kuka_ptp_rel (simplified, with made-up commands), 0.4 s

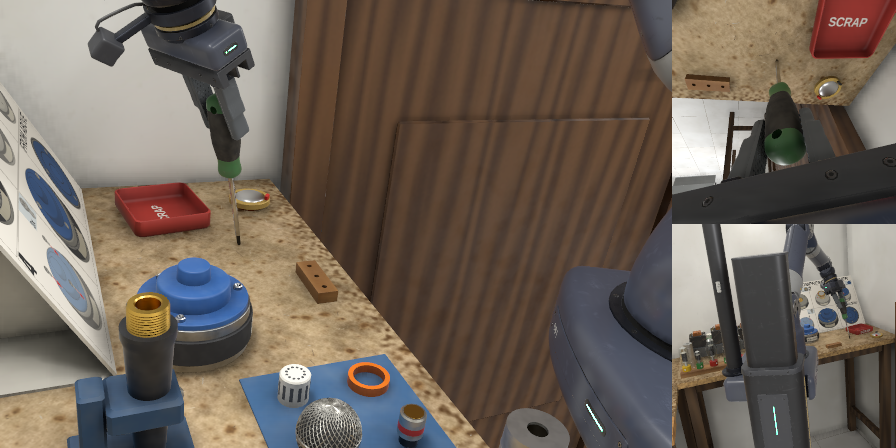R joints 15 48 66 -25 77 -59, 527 -220 169, -27 -36 -90, 79 -61 1, 34. Torso joints 518. Camera 401 496 392, -1 -91 -42, -99 -3 11

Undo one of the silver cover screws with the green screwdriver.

PTP_REL {A1 4.09, A2 -2.90, A3 3.32, A4 9.85, A5 -6.94, A6 -6.85}
GRIP(28.3)
